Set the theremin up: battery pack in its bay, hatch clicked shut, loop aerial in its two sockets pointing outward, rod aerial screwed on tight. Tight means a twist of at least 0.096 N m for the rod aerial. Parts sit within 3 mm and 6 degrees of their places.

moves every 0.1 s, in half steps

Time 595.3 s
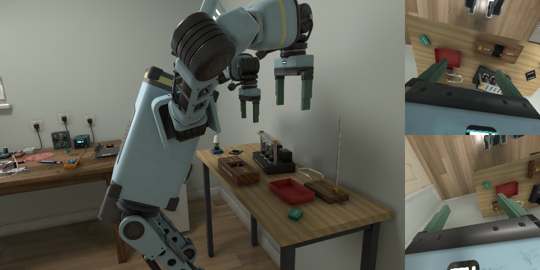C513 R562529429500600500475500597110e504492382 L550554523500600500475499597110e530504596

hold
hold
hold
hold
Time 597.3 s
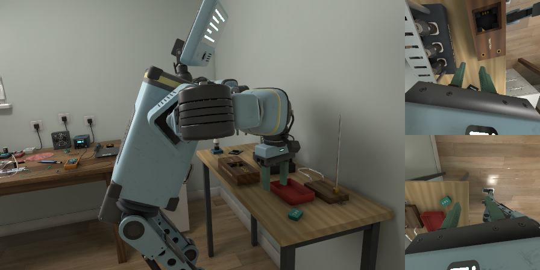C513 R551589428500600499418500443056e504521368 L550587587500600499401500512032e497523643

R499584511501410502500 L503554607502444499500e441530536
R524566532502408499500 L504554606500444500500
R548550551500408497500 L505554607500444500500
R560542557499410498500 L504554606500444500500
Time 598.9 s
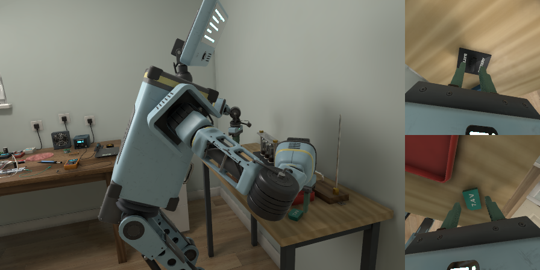C513 R578622457500600500576500435056e539573391 L550620650500600500446500416032e478539652

R499520498499500498500 L493520501
R497526497 L492528499
R499518498 L496524501
R499512498 L498518501
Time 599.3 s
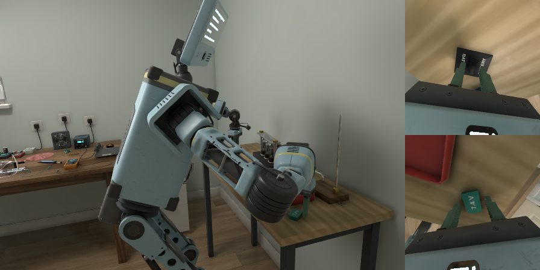C513 R578626457501600500576499435056e538574390 L549625650500600500446500416032e478541652

R498512501 L500516500
R500512500500500500460 L500512500500500500468
R500506500500500500460 L500506500
R500502500500502500460
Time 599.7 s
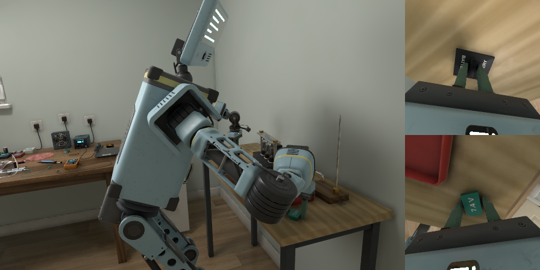C513 R578628457500600500576500435038e538574391 L549627650500600500446500416015e478542652

R500500500500500500462
R500500500500500500500
hold
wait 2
R498472504500510500500 L509476495502506499500
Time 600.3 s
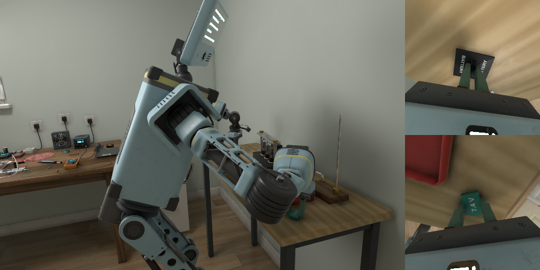C513 R578628457500600500575500434035e538575391 L549627650500600500446500416011e478542652

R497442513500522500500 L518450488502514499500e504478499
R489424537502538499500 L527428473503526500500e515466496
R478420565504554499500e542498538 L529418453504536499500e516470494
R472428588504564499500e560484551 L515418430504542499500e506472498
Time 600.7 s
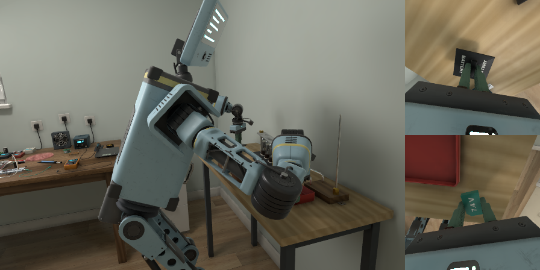C513 R575613465501600501554500416035e544573395 L554613644501600502431502427011e480536651

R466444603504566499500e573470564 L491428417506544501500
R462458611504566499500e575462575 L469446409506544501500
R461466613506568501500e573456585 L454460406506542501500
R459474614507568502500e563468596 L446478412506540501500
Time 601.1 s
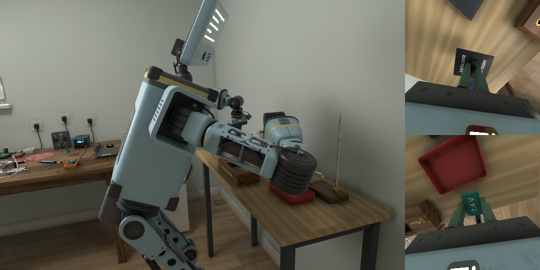C513 R566603488504600504508503400035e559566411 L549600624503600507411505454011e479531651

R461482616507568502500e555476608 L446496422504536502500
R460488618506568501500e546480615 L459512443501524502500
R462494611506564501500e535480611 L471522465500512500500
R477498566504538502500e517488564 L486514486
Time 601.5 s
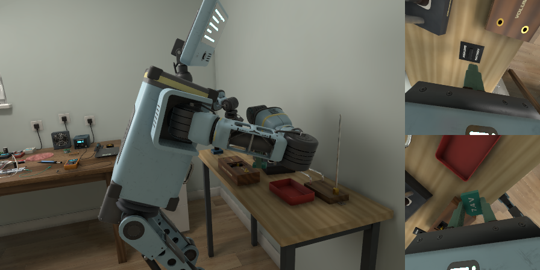C513 R557600513505600506460507409035e569561436 L540602611504600509404506472000e478531652

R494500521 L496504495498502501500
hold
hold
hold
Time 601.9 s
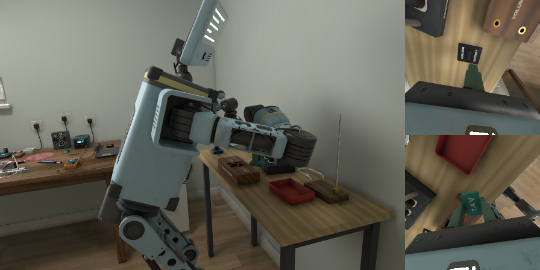C513 R556600515505600507455508411035e569560438 L540602611504600508404506473000e478532652

hold
R490500526501514502500 L504522505497498503532
R482500554503530500500 L508546509494496502500
R472502580503544500500 L511564517490496503500
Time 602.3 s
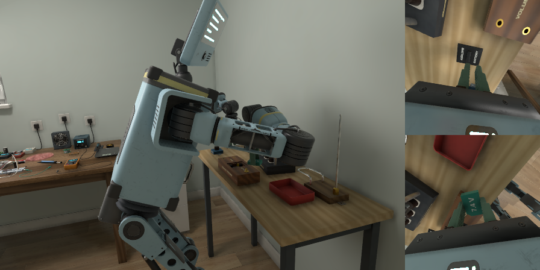C513 R554600521505600507445509417035e570562444 L540607612502600506404504471020e478533651

R467506595506552501500e501500595 L512568518490496503500
R465512602507556502500e496490599 L510558515493496504500
R466518603508558504500e485500598 L509542511
R468526596510556502500 L505522506
